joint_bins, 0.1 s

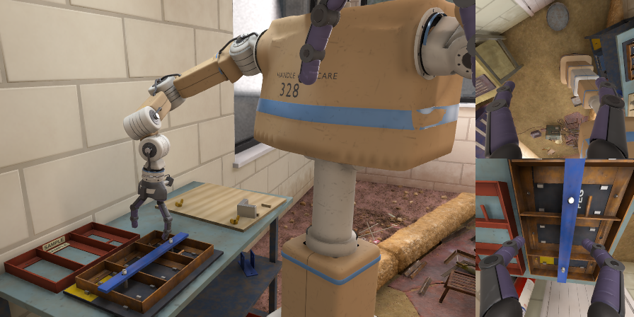R joints 48 59 -75 106 -72 -33 18, 311 -384 954, 10 -7 -99, -37 92 -10, 92, tips 0 -57 146, 0 52 147. L joints 145 16 -146 69 -84 59 -151, 425 330 1388, 0 0 -100, 0 -100 0, 126, tips 0 75 146, 0 -74 147. Torso joints 712. Base. Camera 703 485 1391, -61 -75 -25, -77 64 -1

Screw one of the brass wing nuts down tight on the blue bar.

122 137 126 138 134 117 130 149 128 130 128 128 125 128 128 128 128 128 128 128 128 255 128 128 128 128 128 128 128 128 128 128
